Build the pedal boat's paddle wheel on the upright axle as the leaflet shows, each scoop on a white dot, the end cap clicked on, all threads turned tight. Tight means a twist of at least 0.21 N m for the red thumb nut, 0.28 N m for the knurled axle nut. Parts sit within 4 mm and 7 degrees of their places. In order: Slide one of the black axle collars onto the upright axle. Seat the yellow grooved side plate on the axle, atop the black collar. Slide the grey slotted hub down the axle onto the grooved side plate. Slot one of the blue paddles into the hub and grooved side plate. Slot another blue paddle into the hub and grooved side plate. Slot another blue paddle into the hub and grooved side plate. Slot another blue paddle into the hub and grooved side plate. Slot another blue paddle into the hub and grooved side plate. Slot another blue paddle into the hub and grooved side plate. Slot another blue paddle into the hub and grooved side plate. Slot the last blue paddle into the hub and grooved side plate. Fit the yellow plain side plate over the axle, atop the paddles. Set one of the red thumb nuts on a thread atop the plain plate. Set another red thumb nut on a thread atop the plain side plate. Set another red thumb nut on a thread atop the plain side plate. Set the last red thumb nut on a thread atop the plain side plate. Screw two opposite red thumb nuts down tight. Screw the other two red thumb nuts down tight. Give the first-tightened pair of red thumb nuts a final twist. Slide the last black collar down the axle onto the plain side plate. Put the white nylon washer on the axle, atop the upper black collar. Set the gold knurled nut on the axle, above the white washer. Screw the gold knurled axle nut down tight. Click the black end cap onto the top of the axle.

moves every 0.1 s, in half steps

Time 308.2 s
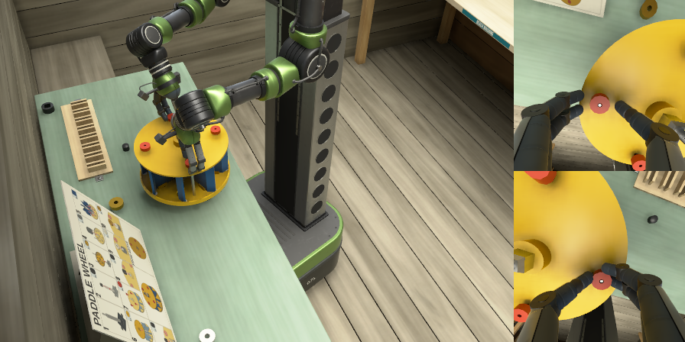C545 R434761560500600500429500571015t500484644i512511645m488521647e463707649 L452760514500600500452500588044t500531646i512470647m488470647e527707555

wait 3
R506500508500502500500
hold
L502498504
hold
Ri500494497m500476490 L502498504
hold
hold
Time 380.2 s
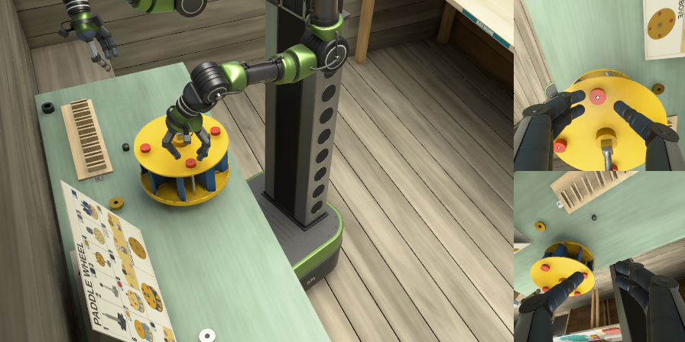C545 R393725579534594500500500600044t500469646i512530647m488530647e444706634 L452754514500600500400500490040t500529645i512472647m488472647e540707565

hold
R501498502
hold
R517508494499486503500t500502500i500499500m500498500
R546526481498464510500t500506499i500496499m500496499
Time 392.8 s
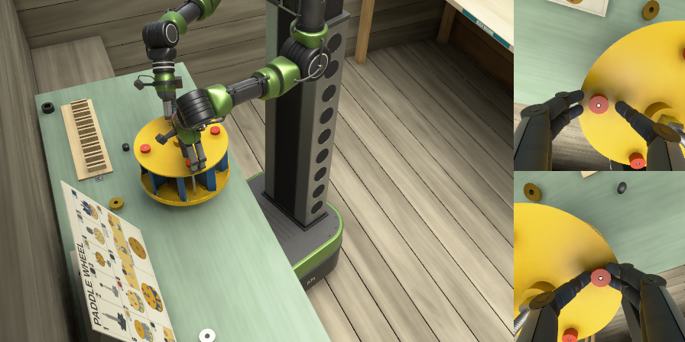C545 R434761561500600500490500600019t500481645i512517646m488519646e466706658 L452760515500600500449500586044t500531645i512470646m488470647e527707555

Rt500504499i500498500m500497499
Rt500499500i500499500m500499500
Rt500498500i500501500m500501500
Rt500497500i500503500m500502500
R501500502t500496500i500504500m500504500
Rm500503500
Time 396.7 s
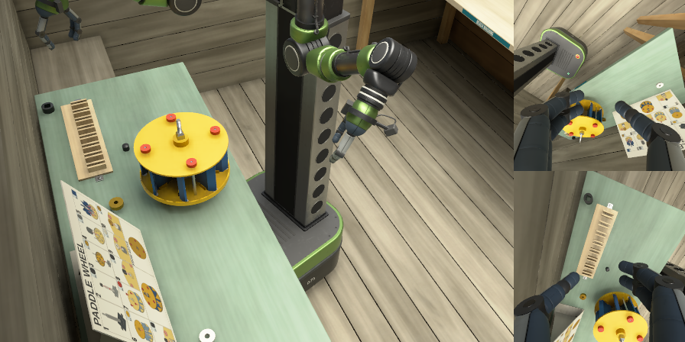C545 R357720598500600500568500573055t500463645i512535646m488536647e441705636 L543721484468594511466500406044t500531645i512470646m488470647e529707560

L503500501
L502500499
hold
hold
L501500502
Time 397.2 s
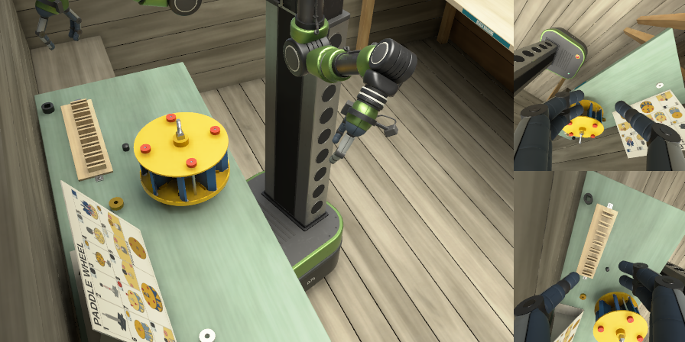C545 R357720598500600500568500573055t500463645i512535646m488536647e441705636 L543721483468594511466500406044t500531645i512470646m488470647e529707560

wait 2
R502502504 L503502501
R502510504e500512500 L503512501e500512500
R501526502e500528500 L503526501e500528500
R503542501e500544500 L501542502e500544500
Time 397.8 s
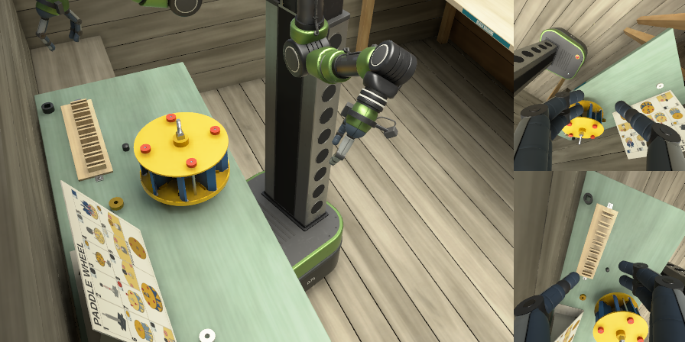C545 R357722598500600500568500573055t500463645i512535646m488536647e441707636 L543723483468594511466500406044t500531645i512470646m488470647e529709560

R503556501e502552499 L501556502e499552503
R501564502e505556502 L501566502e498554505
R501562502e503556501 L501564502e497554504
R501558502e502554499 L501558502e499554503
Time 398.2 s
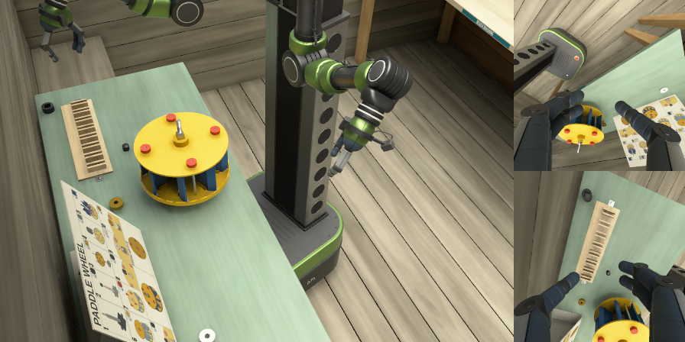C545 R357732598500600500568500573055t500463645i512535646m488536647e441716636 L543733483468594512466500406044t500531645i512470646m488470647e529718561

R503554501e500554500 L501552502e500554500
R503554501e500554500 L503552501e500554500
R503552501e500554500 L503552501e500554500
R501552502e500554500 L503552501e500554500
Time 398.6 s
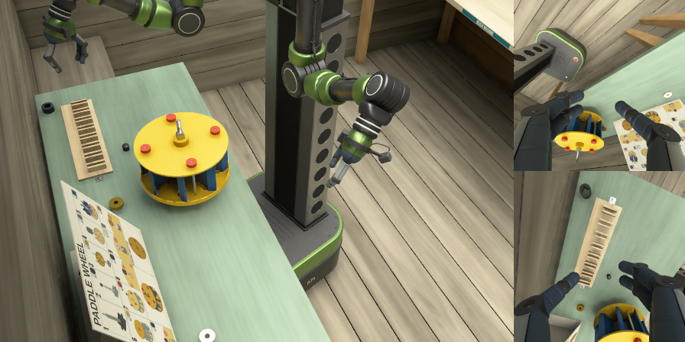C545 R357741598500600500568500573055t500463645i512535646m488536647e441725636 L543742483468594511466500406044t500531645i512470646m488470647e529727561

R501550502e497554499 L501550502e502554499
R501552502e498554501 L501552502e500554500
R501552502e500554500 L501552502e500554500
R501550502e500554500 L501552502e500554500
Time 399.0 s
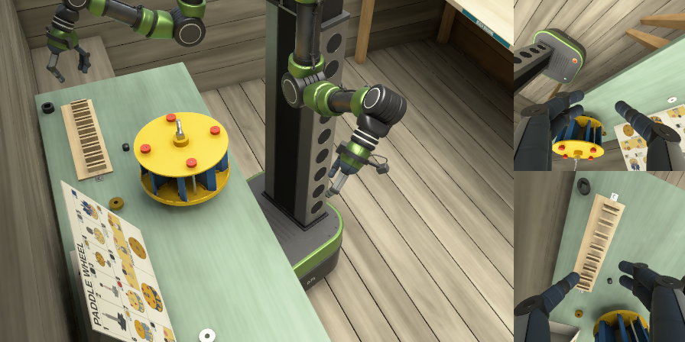C545 R357750598500600500568500573055t500463645i512535646m488536647e441734636 L543751483468594511466500406044t500531645i512470646m488470647e529736561

R501546502e497554499 L501546502e501554497
R501534502e492548497 L501536502e504550494
R501520502
hold
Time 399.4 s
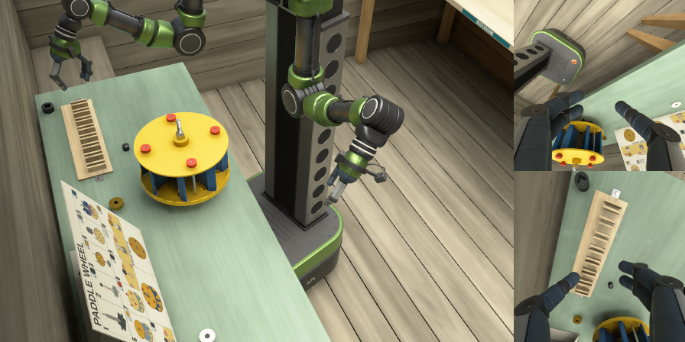C545 R357757598500600500568500573055t500463645i512535646m488536647e441742636 L543757483468594511466500406044t500531645i512470646m488470647e529744560

hold
hold
R474524521504480505500
R446548541506458508500
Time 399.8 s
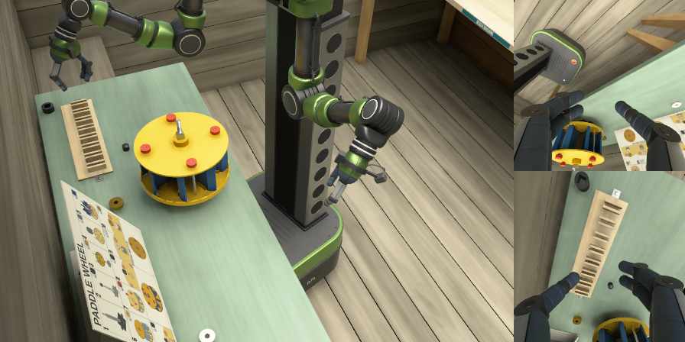C545 R356757598500600500567500574055t500463645i512535646m488536647e440742636 L543757483468594511466500406044t500531645i512470646m488470647e529744560

R416574562509436514500
R403584572508426516500 L501500502
R397590577507420519500
R395590578506418522500
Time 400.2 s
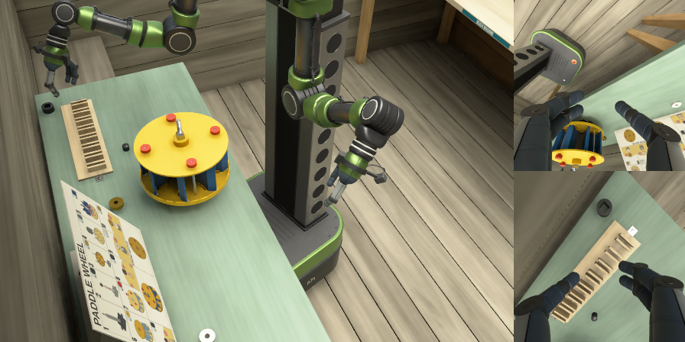C545 R341771609491600504534500594055t500463645i512535646m488536647e433740638 L543757483468594511466500406044t500531645i512470646m488470647e529744560

R393590579504418522500
R397590577499420522500
R409592569499430521500
R425590557497442517500
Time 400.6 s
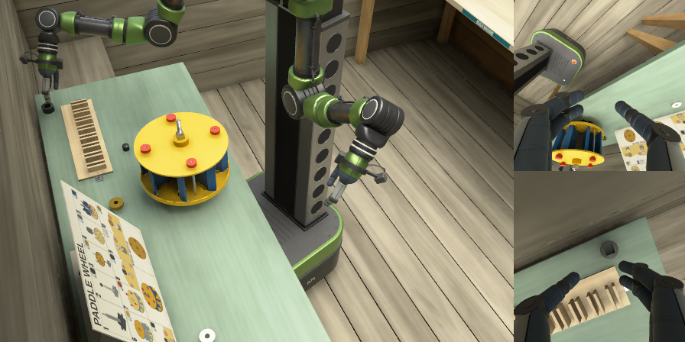C545 R323786621479598498489500599055t500463645i512535646m488536647e419735642 L543757483468594511466500406044t500531645i512470646m488470647e529744560

R453564537497462512500
hold
R496510506
R503500501501498502500
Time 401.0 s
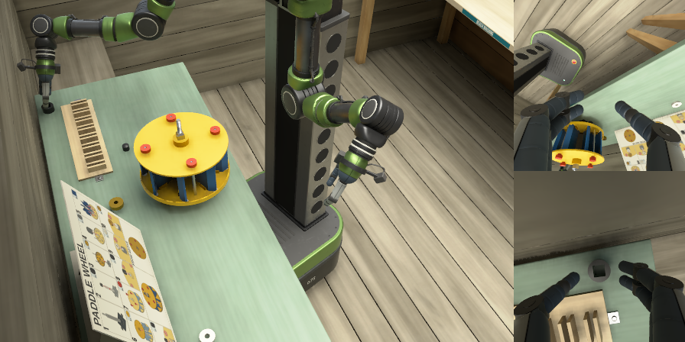C545 R317794626475597492473501596055t500463645i512535646m488536647e412731644 L542757483468594511466500406044t500531645i512470646m488470647e529744560

hold
hold
R499512498
R498526496
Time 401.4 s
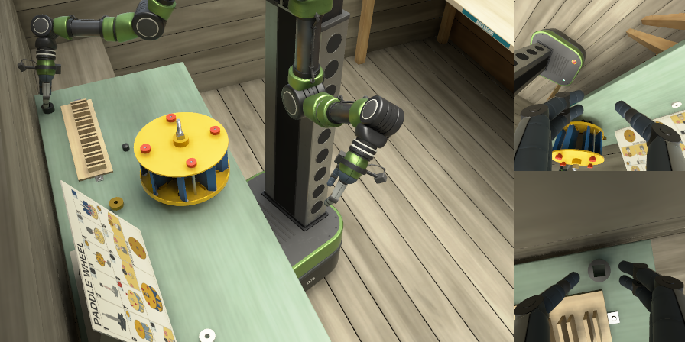C545 R317795626475597493472500596055t500463645i512535646m488536647e412731644 L543757483468594511466500406044t500531645i512470646m488470647e529744560

R500538496
R501540497
R502534499t500504500i500497500m500497500
R502524499t500502500i500499500m500498500
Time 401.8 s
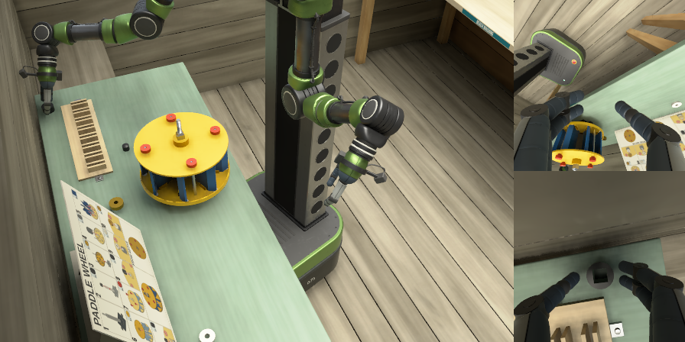C545 R317801625475597493472500596054t500464645i512535646m488535647e411731644 L543757483468594511466500406044t500531645i512470646m488470647e529744560

Rt500504500i500497500m500497500
Rt500499500i500500501m500499500
R503500501t500499500m500501500
Rt500508500i500492500m500492500
Rt500512500i500487500m500488500
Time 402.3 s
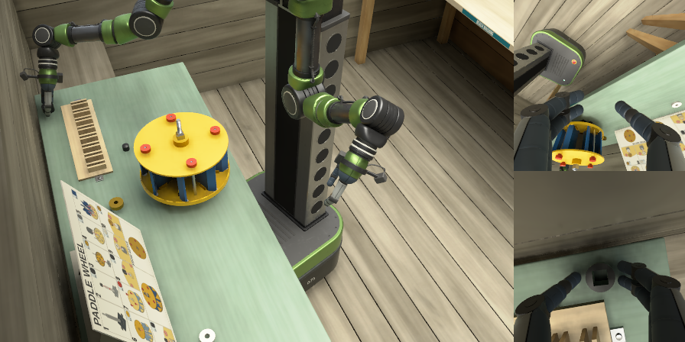C545 R317803625475597493472500596051t500465645i512534647m488534647e410730644 L543757483468594511466500406044t500531645i512470646m488470647e529744560

Rt500512500i500487499m500488500
Rt500503499i500497499m500497499
Rt500508497i500494498m500494498
Rt500517494i500488496m500488496
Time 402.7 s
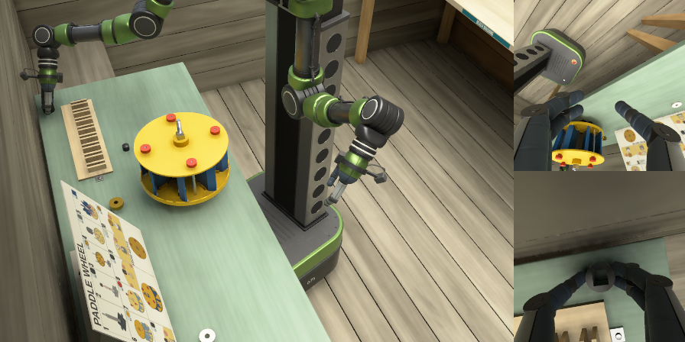C545 R317803625475597493472500596034t500474645i512525647m488526646e410730644 L543757483468594511466500406044t500531645i512470646m488470647e529744560

Rt500521492i500484494m500484495
Rt500519493i500484495
Rt500519493i500483495m500483495
hold
hold
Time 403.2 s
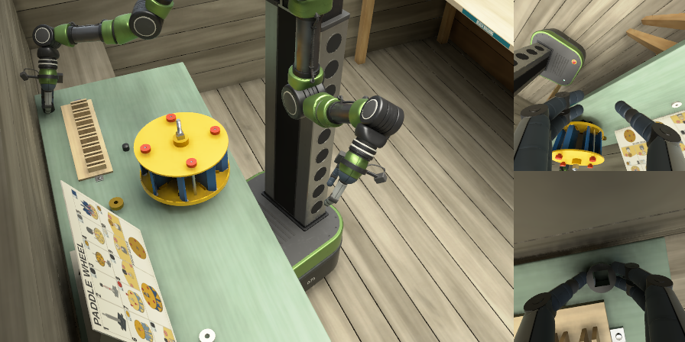C545 R317803625475597493472500596031t500477644i512524646m488526646e410730644 L543757483468594511466500406044t500531645i512470646m488470647e529744560

R515474491500498500500
R534452478
R566432453
R595428433
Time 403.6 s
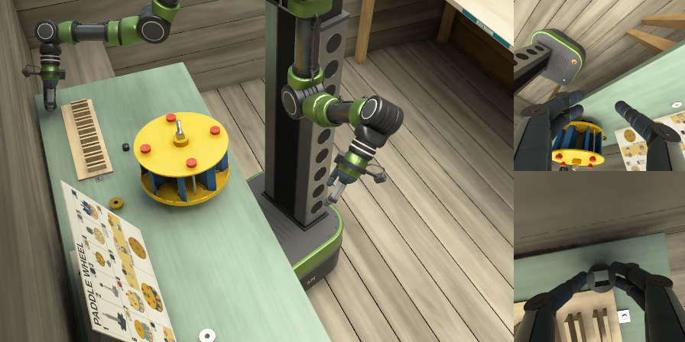C545 R323796620475597493471500596031t500477644i512524646m488526646e416734643 L542757483468594511466500406044t500531645i512470646m488470647e529744560

R619430420500498500500
R627432414
R631434412500498500500
R631434412500498500500
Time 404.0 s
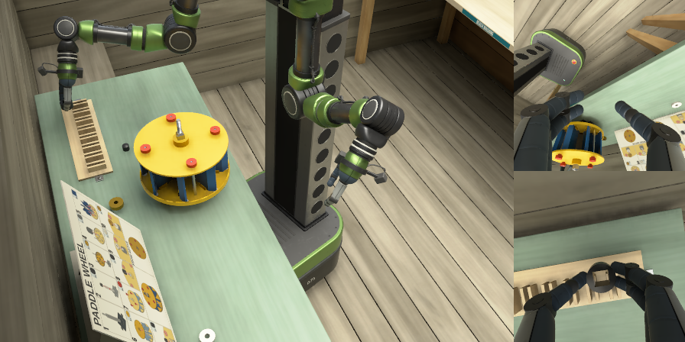C545 R344785606475596493471499596031t500477644i512524646m488526646e435741639 L543757483468594511466500406044t500531645i512470646m488470647e529744560

R631434412
R631434412499498498500
R631436412499498498500
R631436412
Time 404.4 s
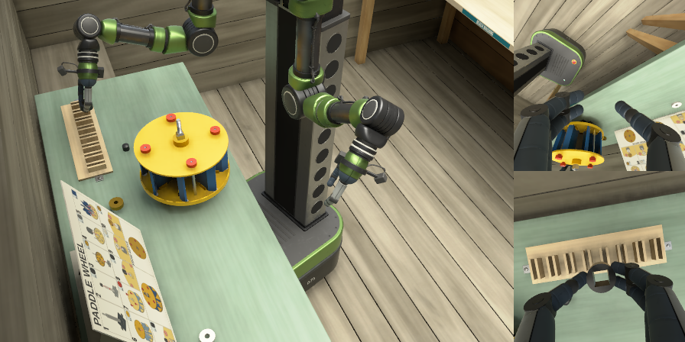C545 R365774592475597493470499595031t500477644i512524646m488526646e451744640 L543757483468594511466500406044t500531645i512470646m488470647e529744560

R631436412499498498500
R631434412
R631434412499496498500
R631434412
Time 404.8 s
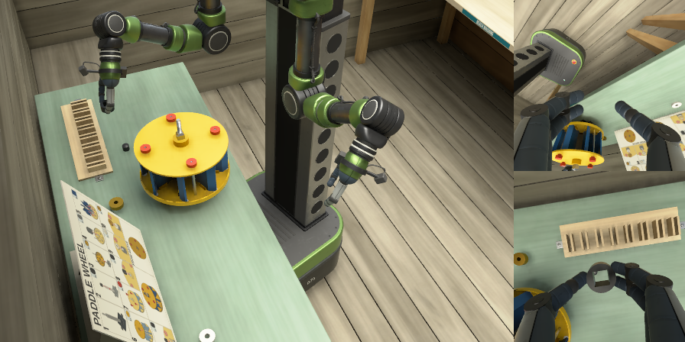C545 R387763577475597494469498595031t500477644i512524646m488526646e459744642 L543758483468594511466500406044t500531645i512470646m488470647e529744560

R631436412
R631436412498498501500
R631436412
R629434413497498499500
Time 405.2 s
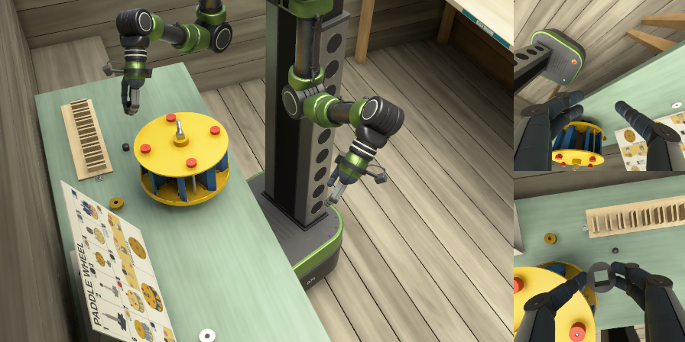C545 R408753563474596493468498595031t500477644i512524646m488526646e460744643 L543758483468594511466500406044t500531645i512470646m488470647e529744560

R629434413499496498500
R629434413
R631436412
R629438413
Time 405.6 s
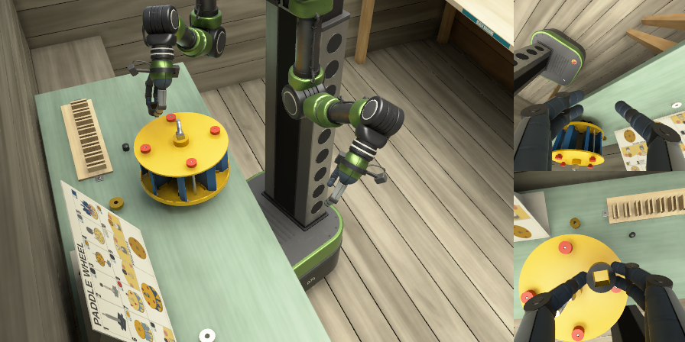C545 R429742548474596493466498594031t500477644i512524646m488526646e456744634 L543758483468594511466500406044t500531645i512470646m488470647e529744560

R615454424
R594470441499498498500
R559486466
hold
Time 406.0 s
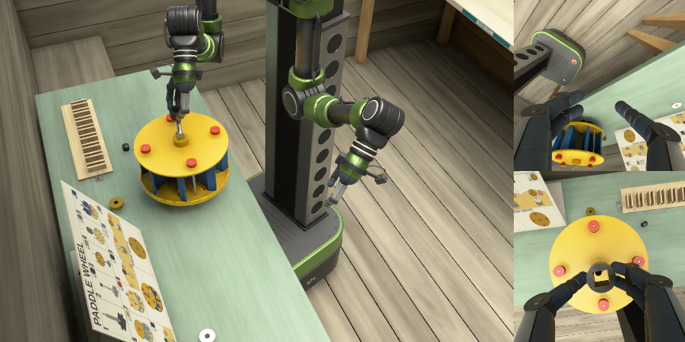C545 R444737538475597493466498594031t500477644i512524646m488526646e457742622 L543758483468594512466500406044t500531645i512470646m488470647e529744560

hold
R502500504497500499500
hold
hold
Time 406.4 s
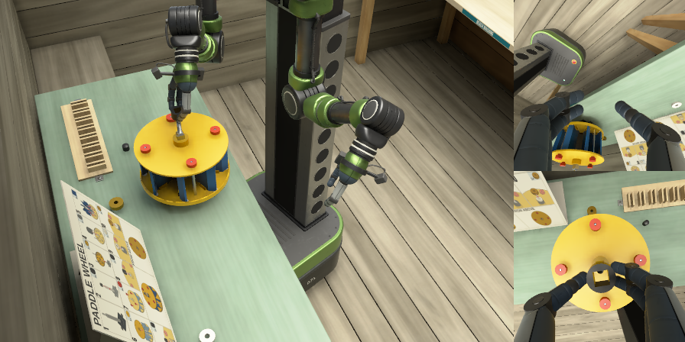C545 R444737538475597492466499594031t500477644i512524646m488526646e458742622 L543758483468594512466500406044t500531645i512470646m488470647e529744560

R501498502
R498502501
R496506500502504499500
R495518498
R497532499502504499500
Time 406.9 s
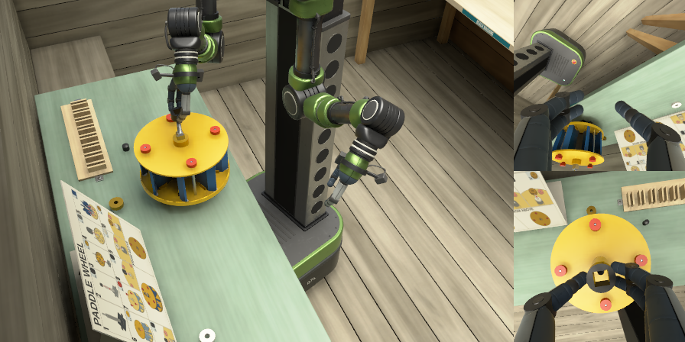C545 R444738538475597493467498594031t500477644i512524646m488526646e457742622 L543758483468594512466500406044t500531645i512470646m488470647e529744560

R498546501
R500556504
R500558504
R500552504
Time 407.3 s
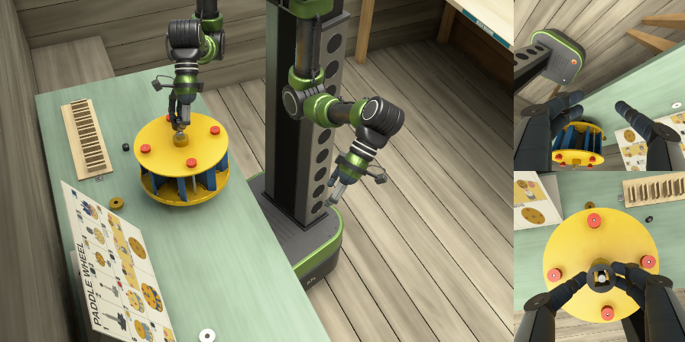C545 R444747537476597494468498595031t500477644i512524646m488526646e458743627 L543758483468594512466500406044t500531645i512470646m488470647e529744560

R502542504
R501534502
R501526502
hold
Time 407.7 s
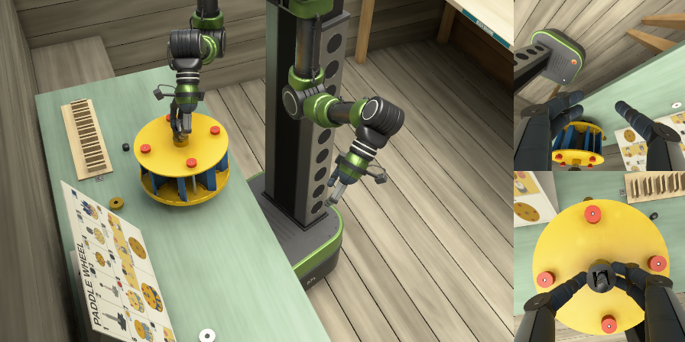C545 R444754537476597494468498595031t500477644i512524646m488526646e458743631 L543758483468594512466500406044t500531645i512470646m488470647e529744560

hold
hold
Rt500512497i500487497m500487497
hold
R501500502i500487496
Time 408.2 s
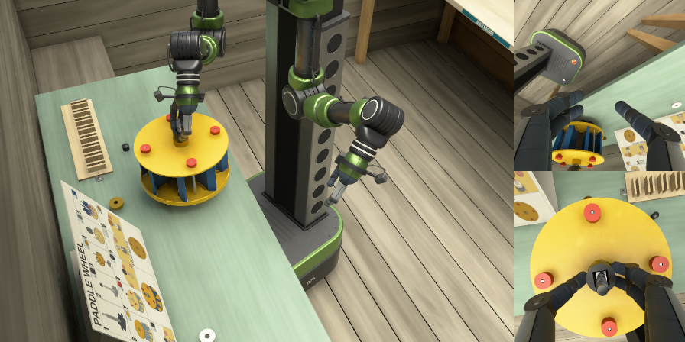C545 R444755538476597494468498595031t500476645i512524646m488526646e458743632 L543758483468594512466500406044t500531645i512470646m488470647e529744560

R501508502t500513496i500486496
R501514502t500512496i500487496
R501514502t500515496i500486496m500486496
Rt500516495i500485495m500485496
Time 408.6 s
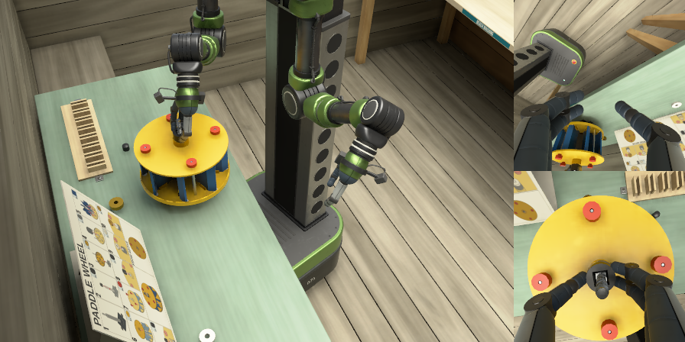C545 R444756538476597494468498595031t500476645i512524646m488525646e458744633 L543758483468594511466500406044t500531645i512470646m488470647e529744560

Rt500517494i500484495
Rt500518493i500482494m500483494
hold
Rt500518494m500483495
Rt500509498i500491498m500491498
R501498502t500500501i500500501m500500501
R501496502t500498500i500501500m500501500
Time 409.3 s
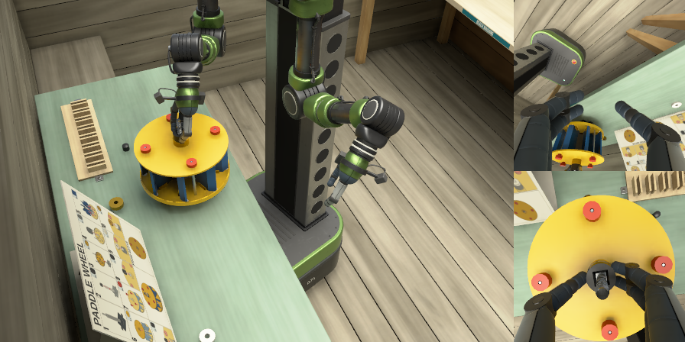C545 R444756538476597494468498595033t500475645i512525647m488527647e458744633 L543758483468594511466500406044t500531645i512470646m488470647e529744560

Rt500498500i500502500m500502500
Rt500497499i500503499m500503499
Rt500493500i500506500m500506500
Ri500507499m500506500
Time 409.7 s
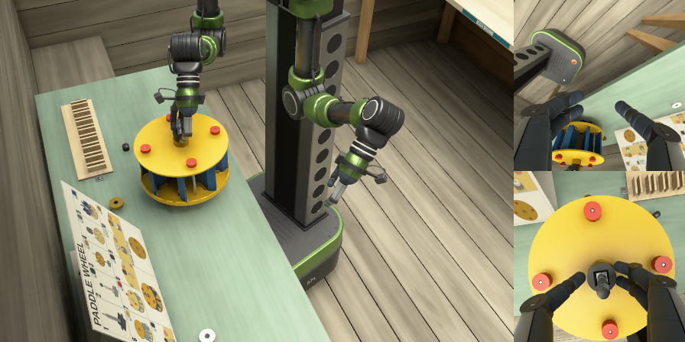C545 R444756537476597494468498595043t500470645i512530647m488531646e458744633 L543758483468594512466500406044t500531645i512470646m488470647e529744560

Ri500504500m500503501
hold
Rm500499500
Rt500499501
hold
R500498504
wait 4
Lt500506503i500493502m500494502
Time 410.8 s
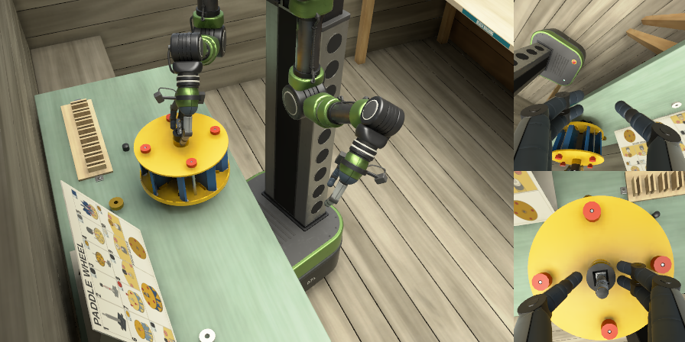C545 R444756538476597494468498595049t500467646i512533647m488532647e458744633 L543758483468594512466500406044t500531645i512470646m488470647e529744560

Lt500517504i500479504m500479504
Lt500532502i500470502m500470502
Lt500537498i500464498m500464498
Lm500474496
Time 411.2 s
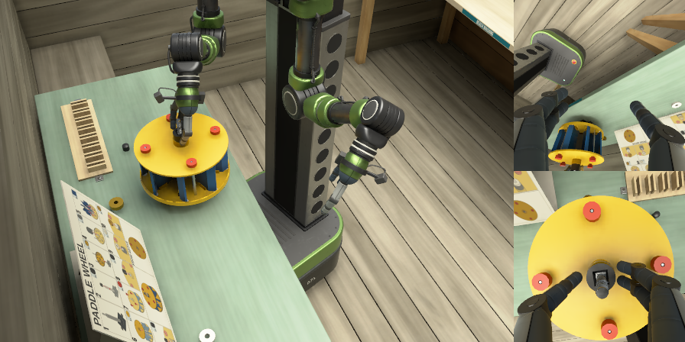C545 R444756538476597494468498595049t500467646i512533647m488532647e458744633 L543758483468594512466500406103t500561649i512441650m488441650e529744560

Lt500514497i500485497
hold
hold
R492486506499502498500 L475512479498502496500t500497500i500504500m500504500
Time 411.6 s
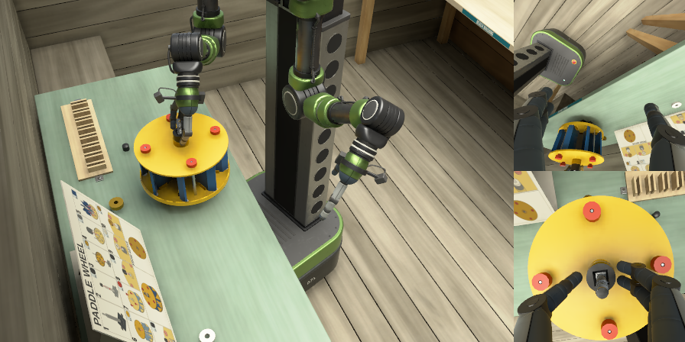C545 R444756538476597494468498595049t500467646i512533647m488532647e458744633 L543758483468594511466500406126t500574646i512426647m488427647e529744560

R481474507 L449524453499506494500t500489500i500512500m500512500
R461470512501504497500 L423538430498510490500t500489500
R441476515502506495500 L409544419497510488500t500490499i500510499m500511499
R414488525503508492500 L402548414495512489500t500490499i500510499m500511499
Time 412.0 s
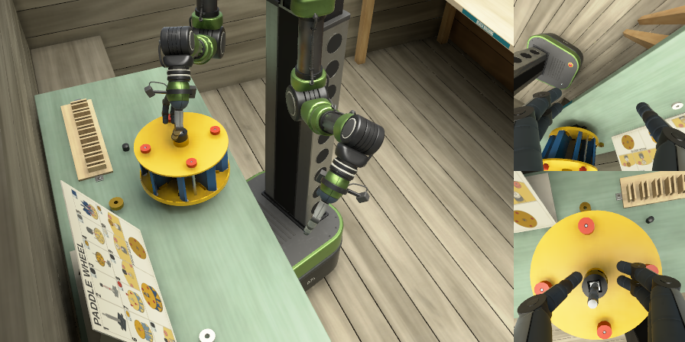C545 R437752539478597495470498595049t500467646i512533647m488532647e457743631 L531764471474596513461502408104t500561646i512440647m488441647e531744558

R392498533502512490500 L398548411492512488500t500489500i500511500m500511500
R377504544502514490500 L398548411492512488500t500488500i500511500m500512500
R374508552502514490500 L399546413492512488500t500488499i500512498m500513496
R379508562500514491500 L399546413493512490500t500489495i500511494m500512492
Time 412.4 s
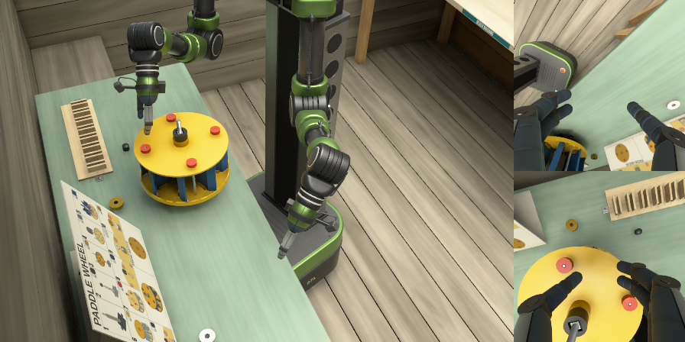C545 R417752546484599498477499597049t500467646i512533647m488532647e454743630 L515772456482598512455502411074t500547645i512455646m488457644e531744549

R385508570500514491500 L398548411493512490500t500488489i500512488m500513485
R392508580500514491500 L400548410491512491500t500487485i500512486m500510488
R399510590502514490500 L400548410490512489500t500495497i500501500m500501500
R407510599502514490500 L400548410490512489500t500492497i500505498m500504499
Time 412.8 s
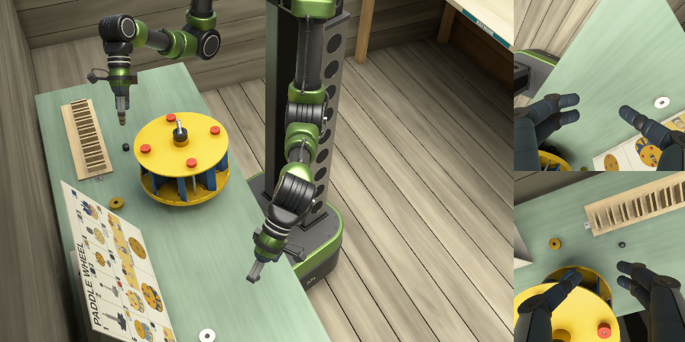C545 R399754559489599499485500599049t500467646i512533647m488532647e451743632 L498781441489599510448502414052t500535635i512465637m488466635e528742537

R415510606502514490500 L398546411490512489500t500498497i500501498m500500499
R423508614500514491500 L398546411490512489500t500494496i500506496m500505496
R432508618500512491500 L401546412491512491500t500490495i500508497m500508497
R438508622500512491500 L401548412491512491500t500502500i500499500m500499500
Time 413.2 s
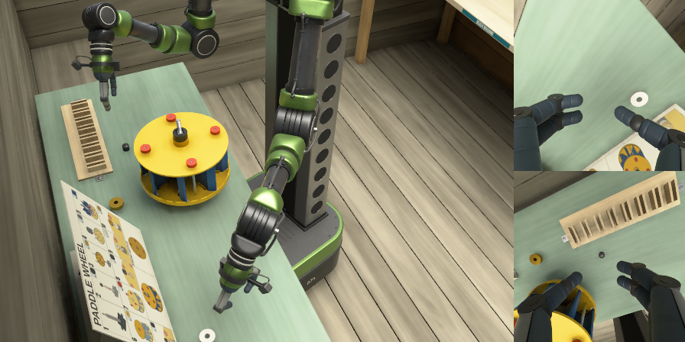C545 R386756577495600499492501600049t500467646i512533647m488532647e450743636 L482789426496600506442503418036t500526630i512472633m488473631e520736522

R442508622501512493500 L405550415491510491500t500504499i500499498m500498499
R449508617501512493500 L415554427491510491500i500497498
R456506605501510493500 L433554443492508493500
R472504573 L460540466
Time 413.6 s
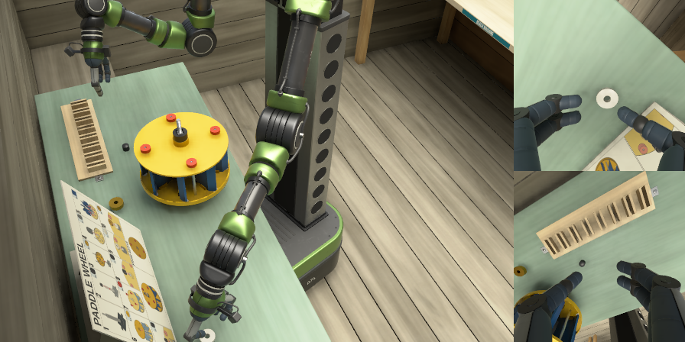C545 R379757593499600499498501600049t500467646i512533647m488532647e449743639 L470797415501600504438503421045t500532630i512470631m488470631e511726506

L481520483
R498500514
hold
hold
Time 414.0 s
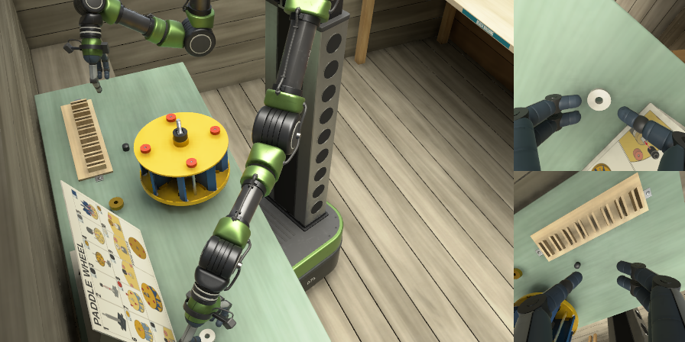C545 R377757598500600499499501600049t500467646i512533647m488532647e449743639 L467800412501600502438502422045t500532630i512470631m488470631e509723503

hold
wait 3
L500496504
hold
hold
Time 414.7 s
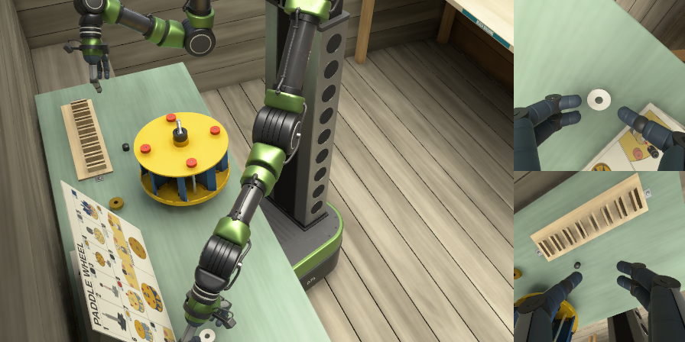C545 R377757598500600500499500600049t500467646i512533647m488532647e449743639 L467800412501600502438502422045t500532630i512470631m488470631e509723503

L501498502
hold
hold
L501512502
L501526502
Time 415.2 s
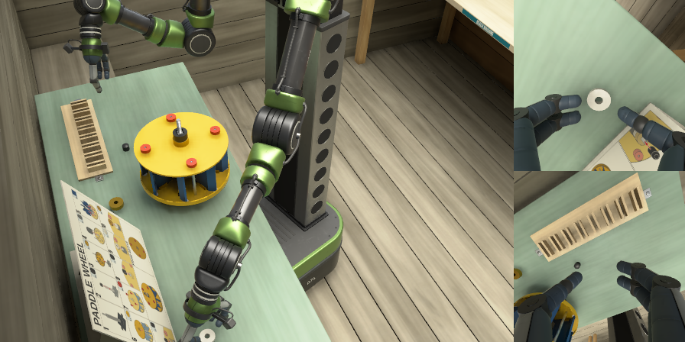C545 R377757598500600500499500600049t500467646i512533647m488532647e449743639 L467801412501600502438502422045t500532630i512470631m488470631e509723503

L501538502
L503540501
L503534501
L501522502
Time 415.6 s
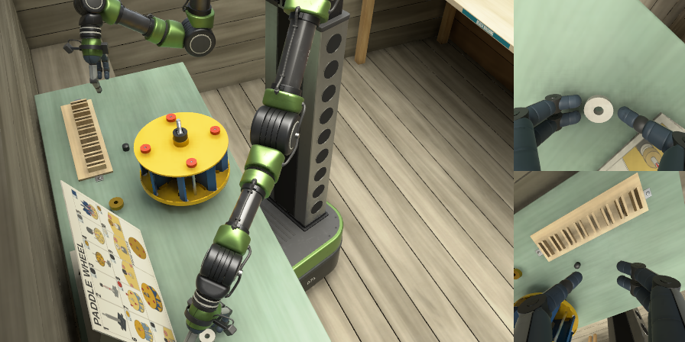C545 R377757598500600500499500600049t500467646i512533647m488532647e449743639 L467808412501600502438502422045t500531629i512470631m488470631e508721500

L501510502
hold
R500500500
Lt500497501i500504500m500504500
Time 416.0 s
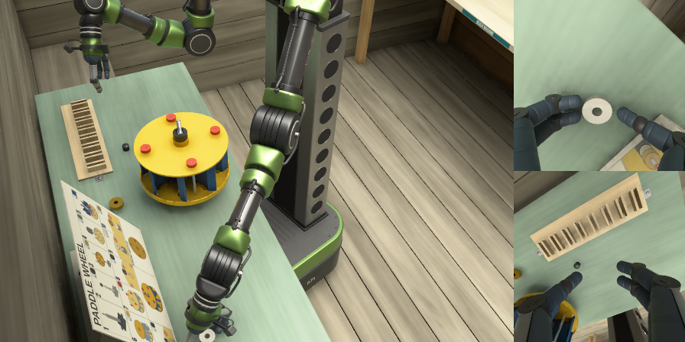C545 R377757598500600500499500600049t500467646i512533647m488532647e449743639 L467808412501600501438501422044t500530629i512470631m488470631e507720500

Lt500496501i500505500m500505500
Lt500496501i500505500m500505500
R501498502 Lt500496501i500505500m500505500
Lt500496501i500505500m500505500
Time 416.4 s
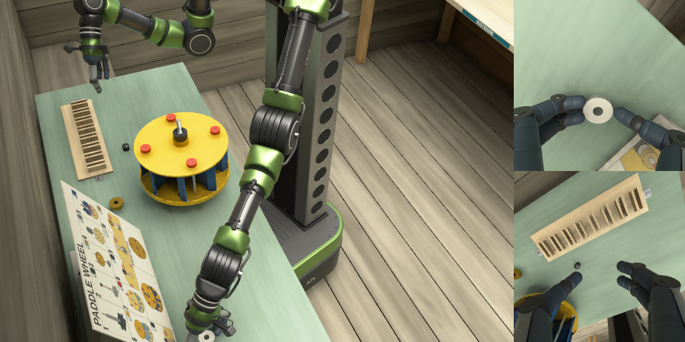C545 R377757598500600500499500600049t500467646i512533647m488532647e449743639 L467808411501600501438501422034t500526629i512476631m488476631e507720500

Lt500496501i500505500m500505500
Lt500495500i500505500m500505500
Lt500501500i500505500m500499500
Lt500499499i500501499m500501499
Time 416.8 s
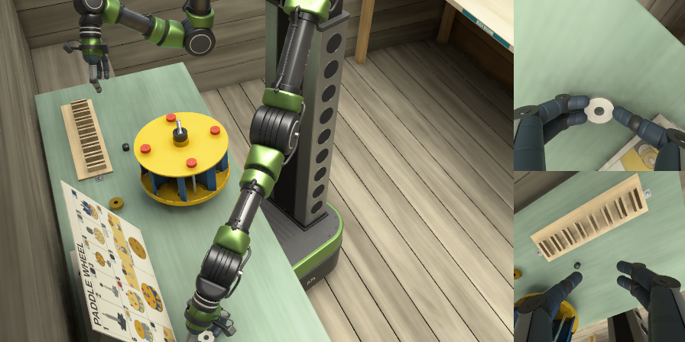C545 R377757598500600500499500600049t500467646i512533647m488532647e449743639 L467808412501600501438501422030t500525629i512480631m488477631e507720500

hold
L503504507t500498500i500499499
L503498507
L503490507
